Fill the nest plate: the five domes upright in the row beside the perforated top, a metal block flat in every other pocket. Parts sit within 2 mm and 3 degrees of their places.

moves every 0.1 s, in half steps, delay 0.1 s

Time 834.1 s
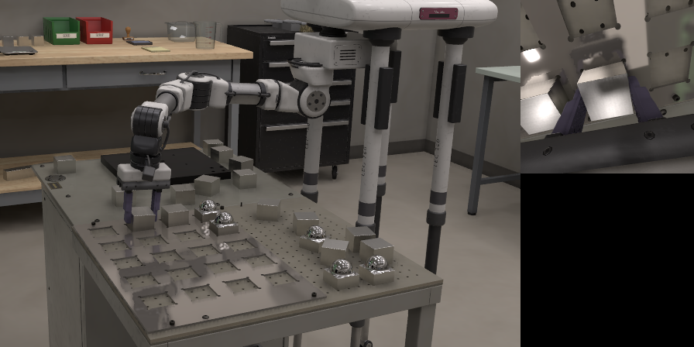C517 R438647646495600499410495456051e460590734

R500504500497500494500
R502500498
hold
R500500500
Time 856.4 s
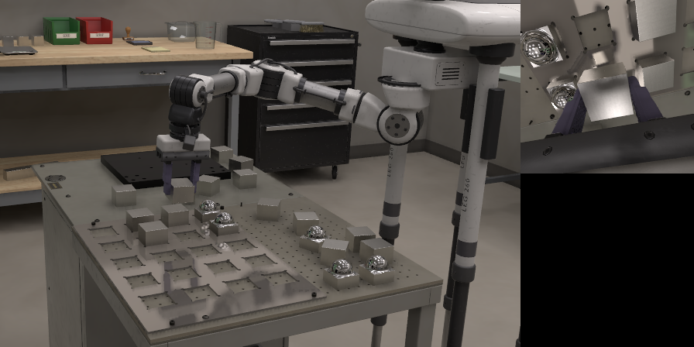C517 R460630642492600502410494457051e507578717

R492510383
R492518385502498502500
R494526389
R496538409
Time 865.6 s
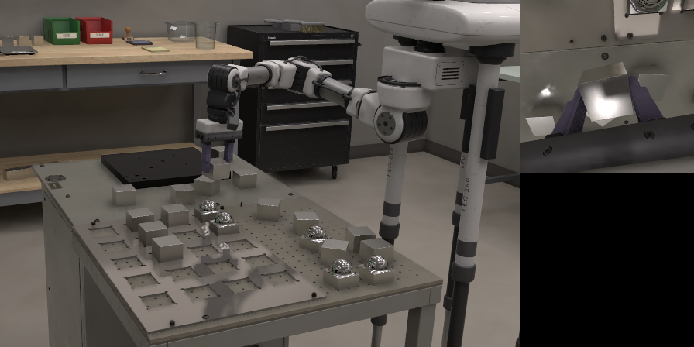C517 R478631690494600501418495443051e529580766

R476498385502508504500
R476498385500508504500
R476498385500508502500
R476498385500508504500
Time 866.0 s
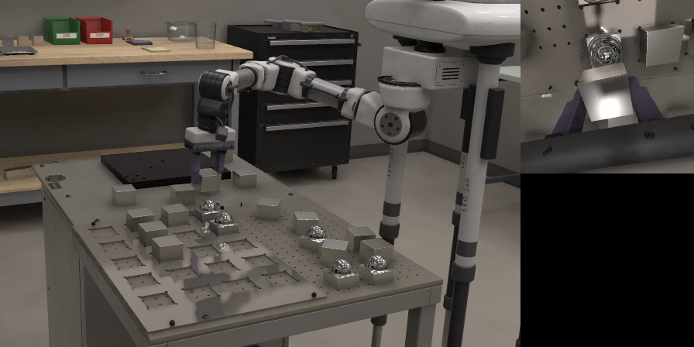C517 R472631663492600502414494449051e516578746

R476500385500508504500
R476510387500508504500
R477524393500508502500
R482542420500508502500
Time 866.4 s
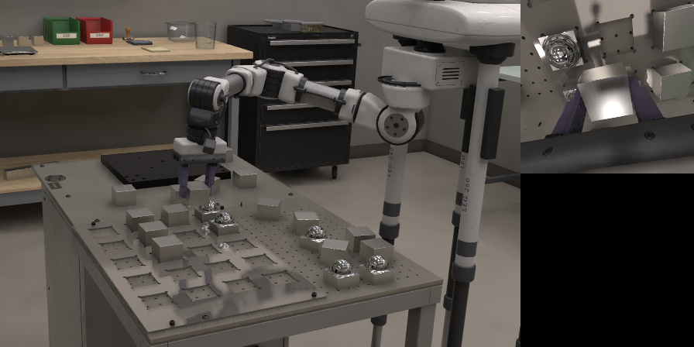C517 R468633642490600502412493454051e508579724

R489550451500506502500
R494544477
R499530494500500502500
R500512500
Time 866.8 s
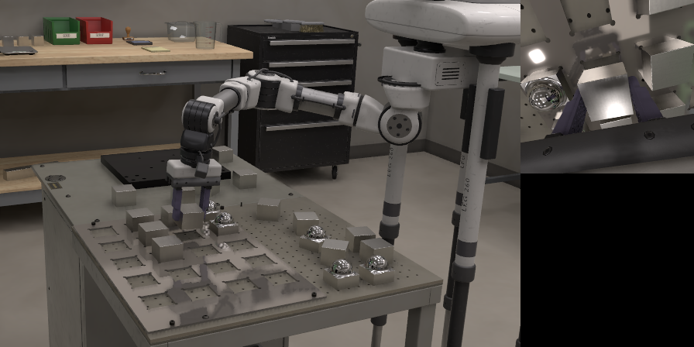C517 R467642635489599503411492456051e506583718

hold
R500500500
hold
hold
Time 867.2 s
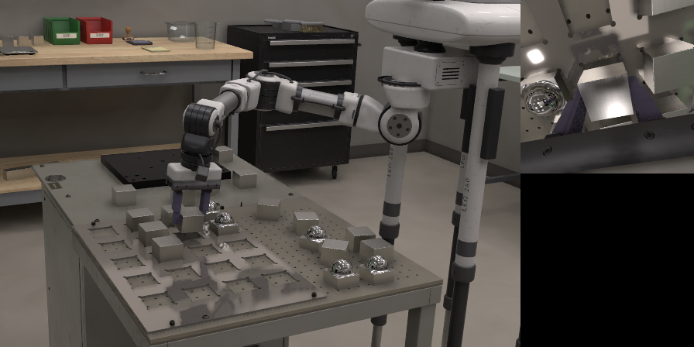C517 R467643635489599502411491456051e506583718

hold
R500508502
R500518502
R500520502e498518502
R502514500
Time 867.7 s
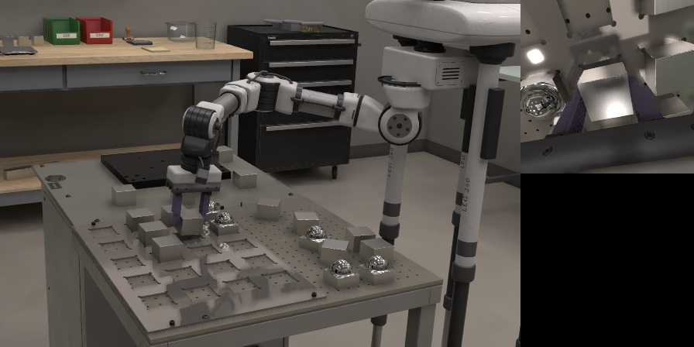C517 R467646636489599503411491456051e506585718

R506506497498500498500
R510504497498500496500
R506504499495500487500
R500508500494500481515
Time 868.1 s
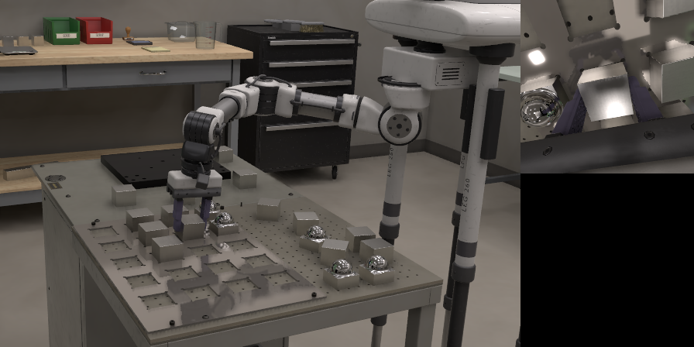C517 R468647635491600502411492456051e505587718

R500508500494500483500
hold
R502500500
hold
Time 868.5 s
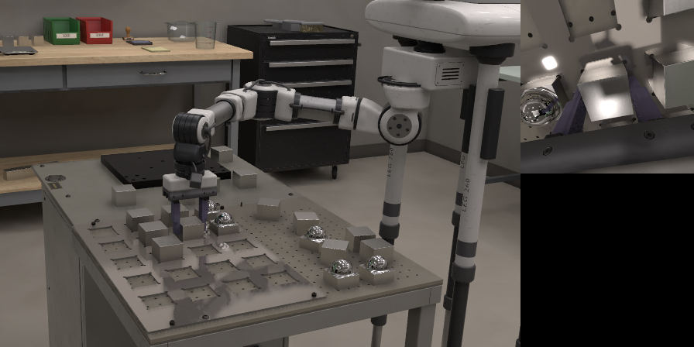C517 R467648635500600498410499456054e505590718

hold
hold
hold
R500476500
R500450504
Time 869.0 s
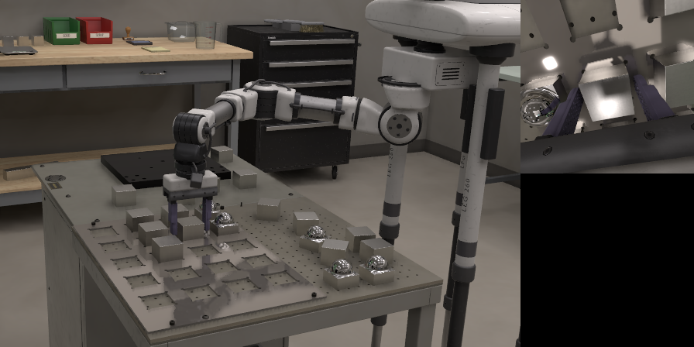C517 R468647635500600498410499456066e505589718

R502426514
R509422533
R519440564
R528468596502502500500
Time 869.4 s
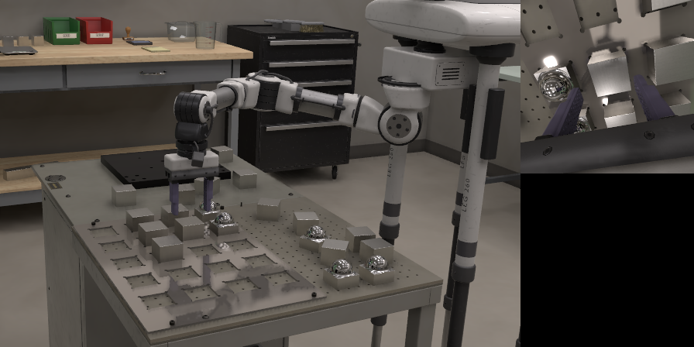C517 R469633640499600498410499456066e507582725

R532490614
R534498616
R534500616
R534500616500502498500
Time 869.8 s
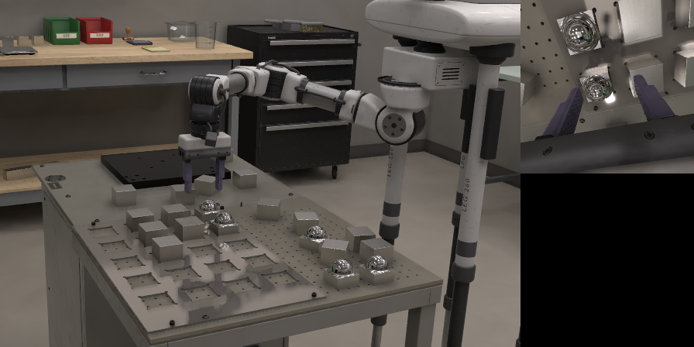C517 R476631665499600499410499457066e516580747

R536500616
R536502616
R534502616500502500500
R534500616
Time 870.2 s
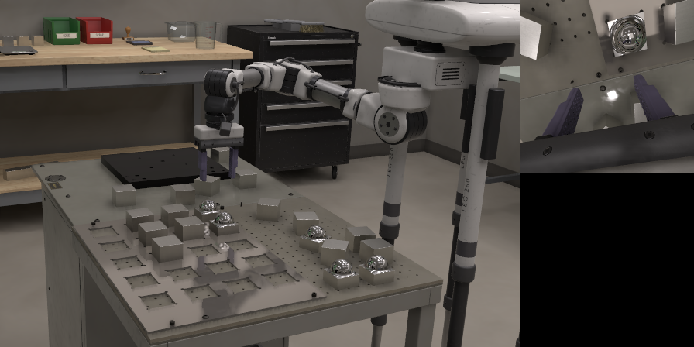C517 R483631686500600499409499458066e530581767

R536502616
R536502614
R534506614502502498500
R534508612
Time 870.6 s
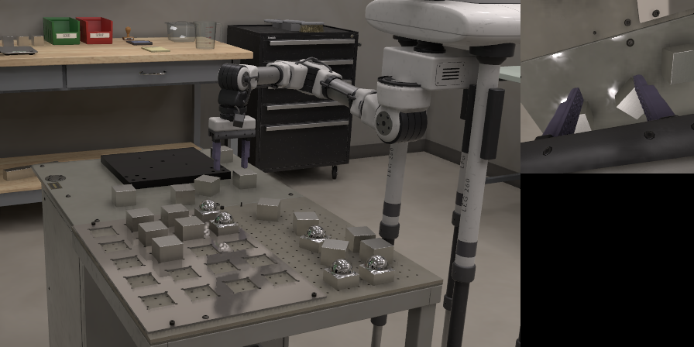C517 R490632710499600499409499458066e549584783

R531512602
R525516585500502500500
R518520560
R512522538
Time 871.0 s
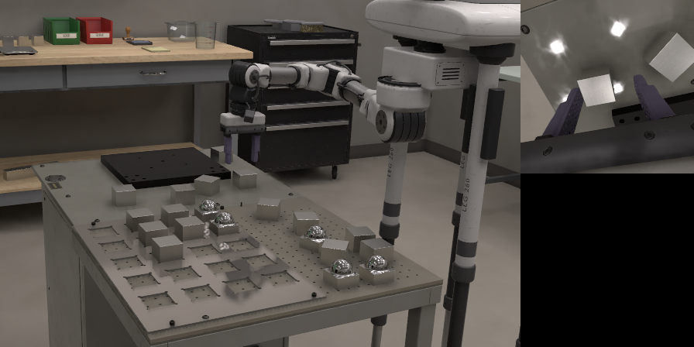C517 R495635730499600499408499460066e564587790

R506516519
hold
hold
hold
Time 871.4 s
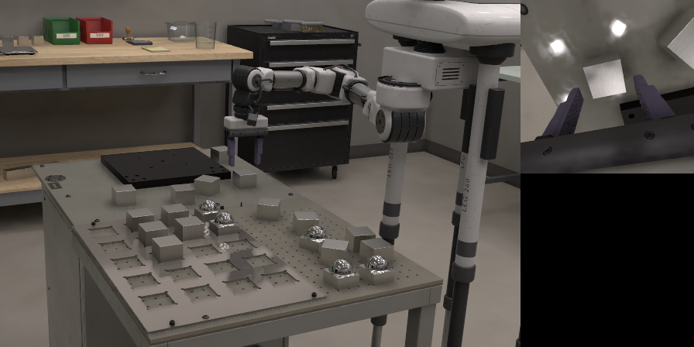C517 R497637733500600499408499460066e566589791

R502512498
R504528498
R502542498
R500546498e500530502
R500538498
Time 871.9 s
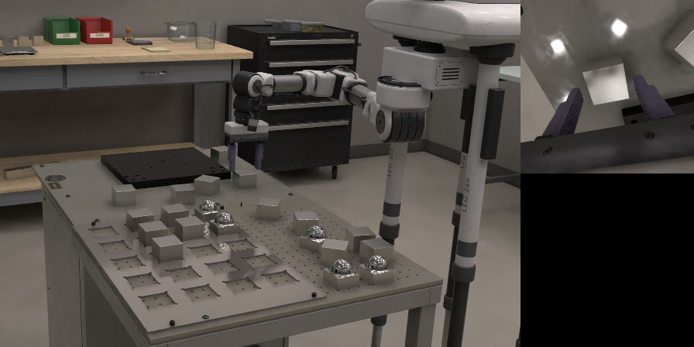C517 R497643733500600499408499460066e566593792

R500526500500500500475
R500514500
R500508500
R500504500
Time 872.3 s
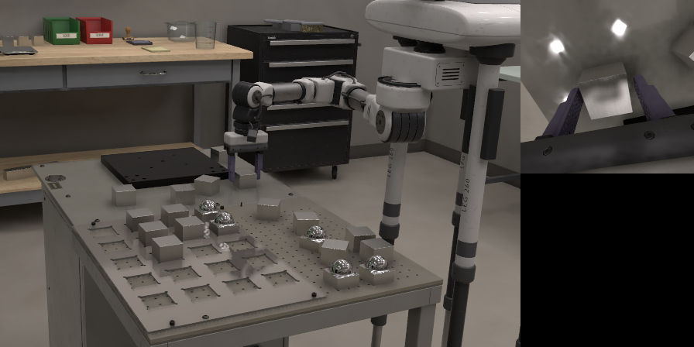C517 R497648733500600499408500460056e566595792

hold
hold
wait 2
R500482496
R497460488
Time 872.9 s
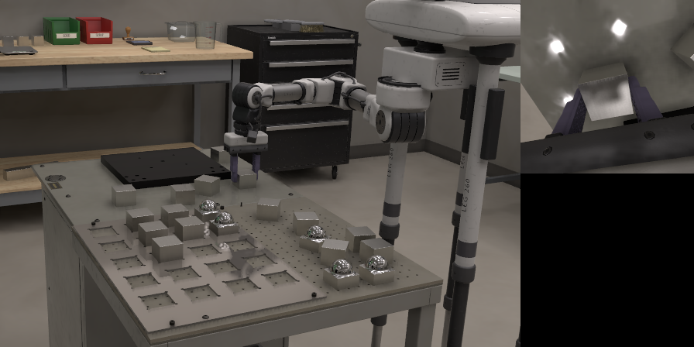C517 R497648733500600499408500460051e566594792

R494440465
R490434441500500502500
R485444416502498502500
R481458399502498504500
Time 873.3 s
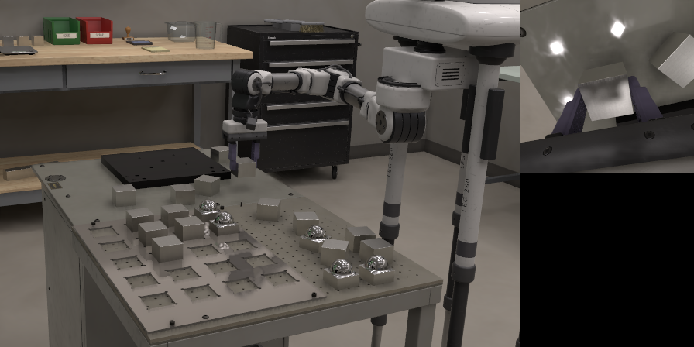C517 R495635719499600500409499459051e557587788

R480472389
R480482385
R480490385500498502500
R480496385500498504500
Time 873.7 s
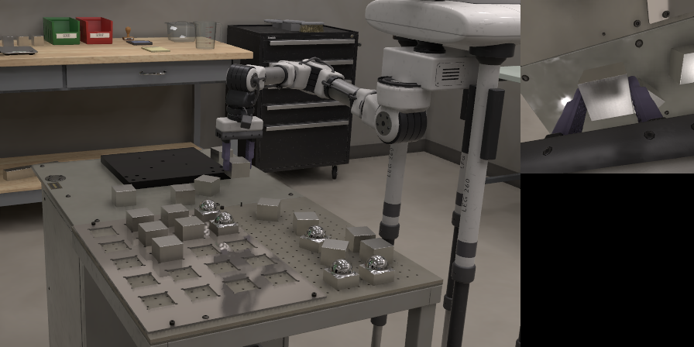C517 R491632698497600500409498459051e539582775

R480498385500498504500
R480498385502498504500
R480498385
R482498385500500504500
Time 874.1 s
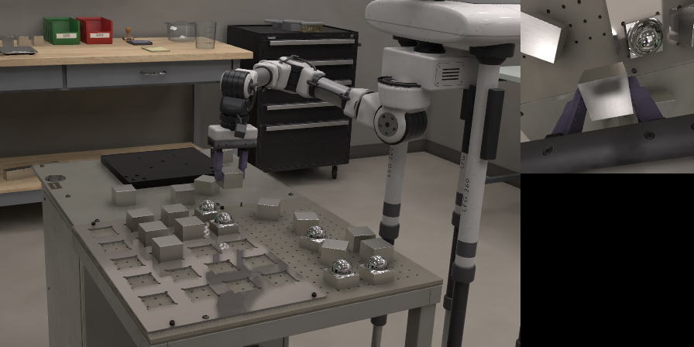C517 R487632675495600501409496458051e523579758

R480498385500500504500
R480498385
R480498385500498504500
R480498385500498504500
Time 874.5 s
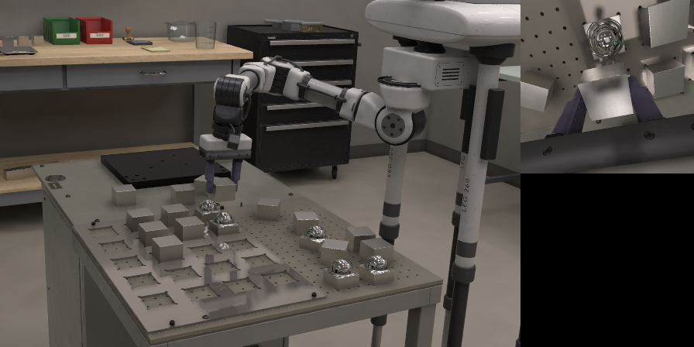C517 R483631648492600501410494457051e512577737

R482498387502498504500
R482502387
R480512389
R481524395500500504500
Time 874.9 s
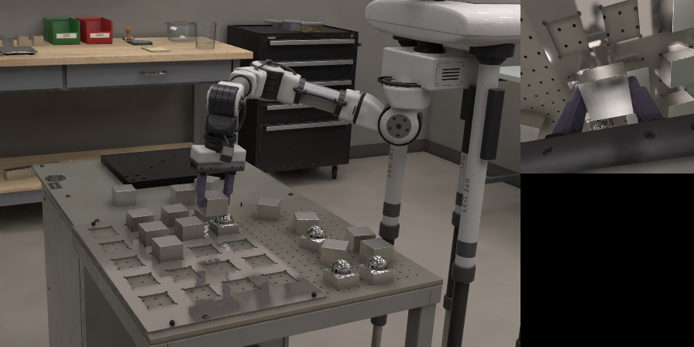C517 R479633624491600502410493457051e507578713

R486542420502498504500
R491550449
R494544477
R497530494
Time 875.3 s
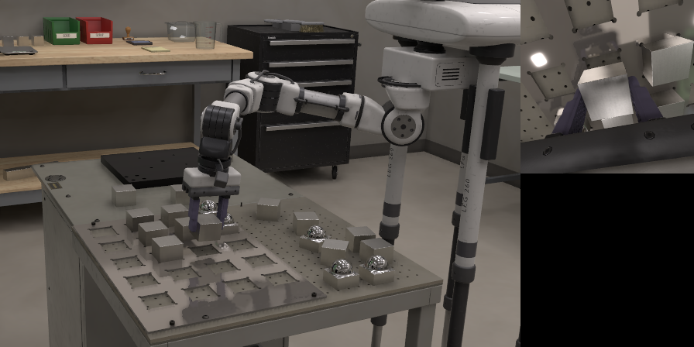C517 R477642615489599503411492456051e505582701

R500514500
hold
hold
hold
R500504502
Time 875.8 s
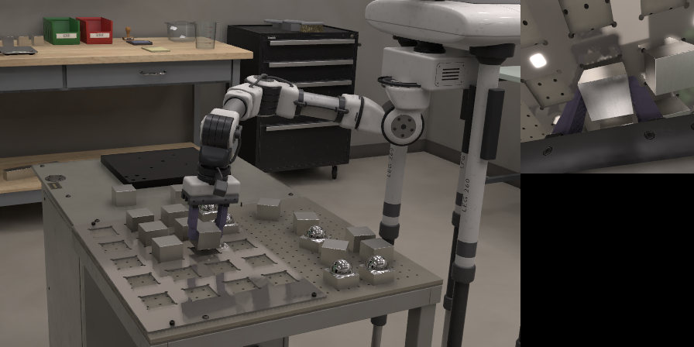C517 R477643615489599502411491456051e505583701

R498512502500500502500
R498516500e498516502
R502512500
R506506499500500498500
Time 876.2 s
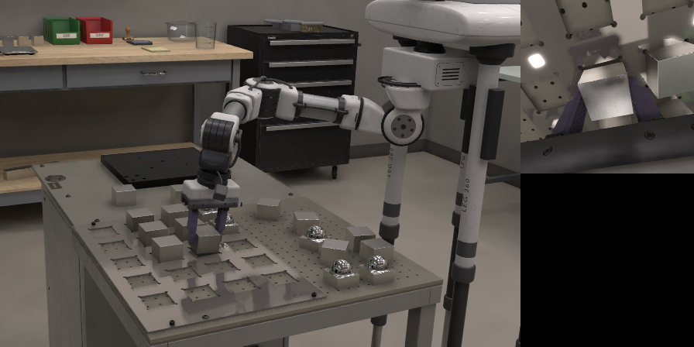C517 R477646615489599502411491456051e505586701

R508502497498500496500
R504504498495500487500
R500510500494500481516
R500508502496500483500
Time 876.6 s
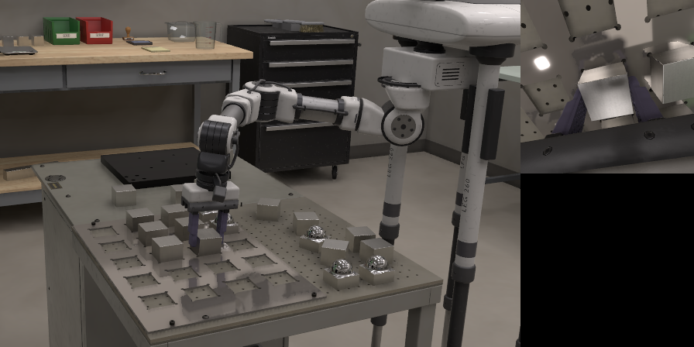C517 R478647615496600500410496456051e505588701

hold
hold
hold
hold
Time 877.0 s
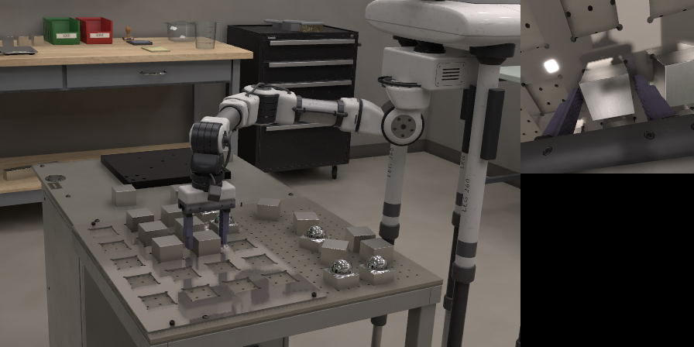C517 R478648615499600499410499456067e505589701

hold
hold
R500480500
R500456500
R510432503500496500500
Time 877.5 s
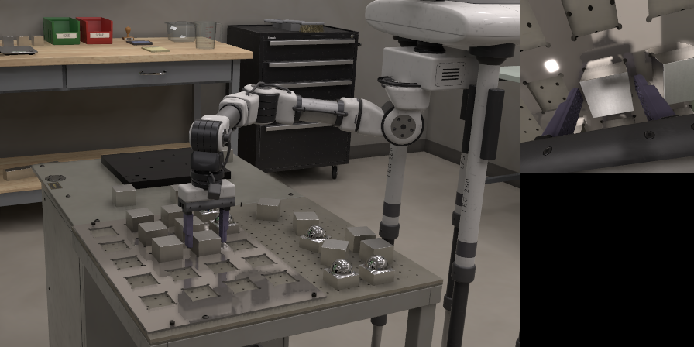C517 R478644615499600499410499456067e505587701

R527422507500490500500
R561440513500484500500
R590466520498480500500
R608488524500478500500
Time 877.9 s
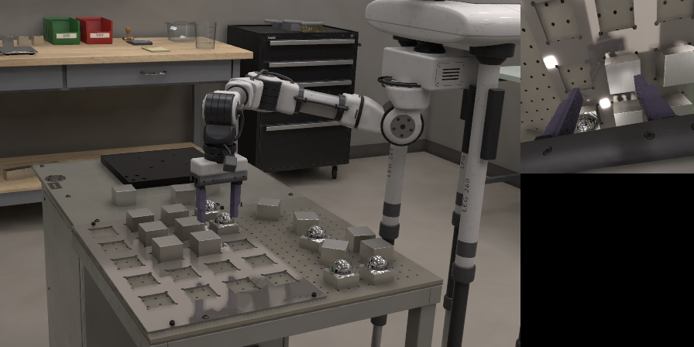C517 R492632618499600498416498446067e506581707

R612498524500476500500
R614502522500476500500
R614502524500476500500
R614504524500476500500
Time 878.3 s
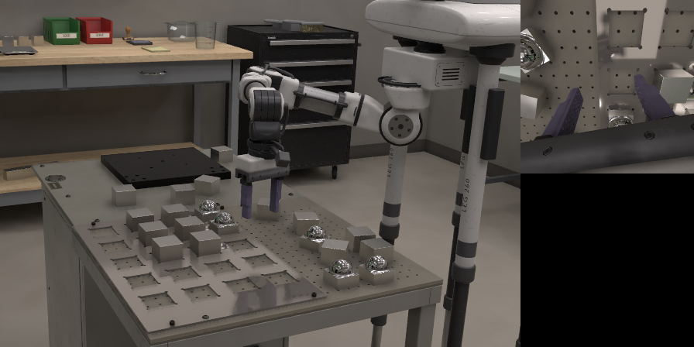C517 R513632622499600498425498434067e506579713

R610508522500478500500
R598514521500480498500
R583518517500482498500
R557522510500488498500
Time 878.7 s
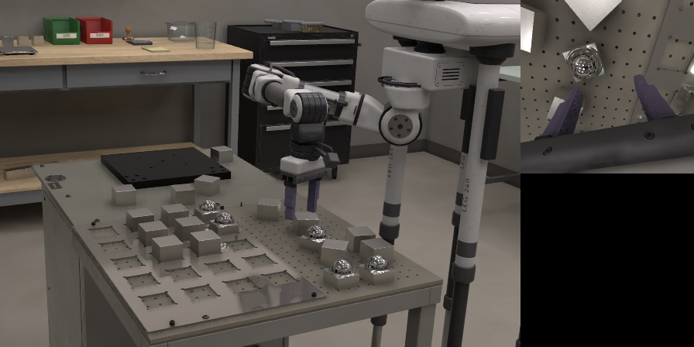C517 R534635627499600498437498423067e506578714

R534522506500492498500
R514514501
hold
hold
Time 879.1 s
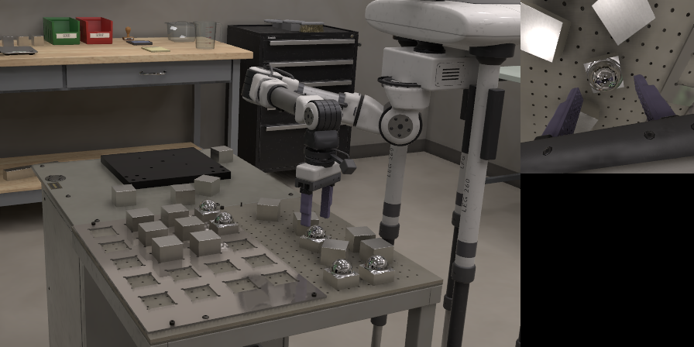C517 R537637628500600499438499421067e506580713

hold
R502516502
R506532503
R506548501
R504552500
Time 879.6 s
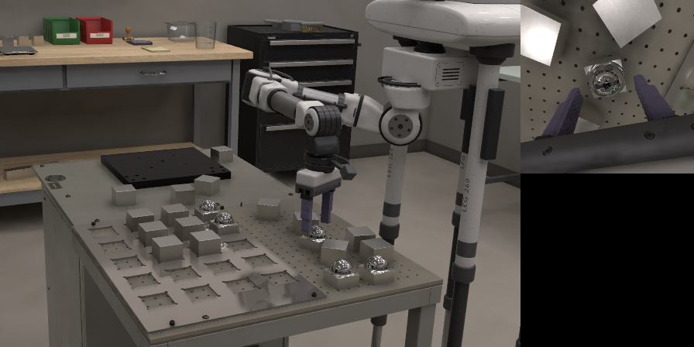C517 R538645628500600499438499421067e506582713

R502544500
R500528500500500500475
R500516500
R500508498
